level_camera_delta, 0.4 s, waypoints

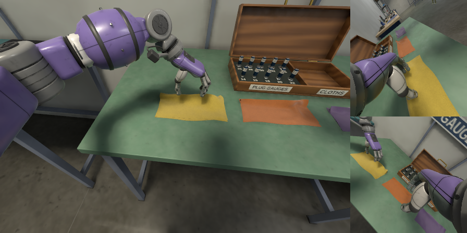R 367 143 216, -1 100 1, -16 -1 99, 46, tips 15 16 124, 21 78 125, 4 78 125, -12 77 122. L 54 317 391, 0 100 0, -100 0 4, 65, tips 15 -7 124, 21 -87 126, 4 -87 126, -13 -87 121. Base. Head 9 49. Camera 388, 0 75 66, 100 0 0

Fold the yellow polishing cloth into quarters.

R507495496500499500501t500499500i500500500m500500500r499501501 L504501500500507500501t500500500i500500500m500500500r500500500 B500500500
